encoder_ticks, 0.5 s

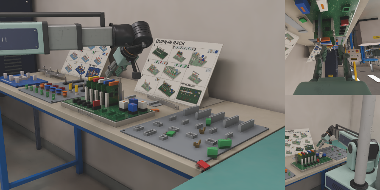R joints 27 90 79 81 46 -107 76, 617 -110 164, 6 74 -67, -100 8 1, 35. Torso joints 679. Base. Camera -149 -1077 390, 67 70 -25, 73 -69 0
2351,3075,79,81,2568,835,2909,35,679,0,0,2048

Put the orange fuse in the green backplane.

2357,3050,128,129,2512,961,2969,38,679,0,0,2048
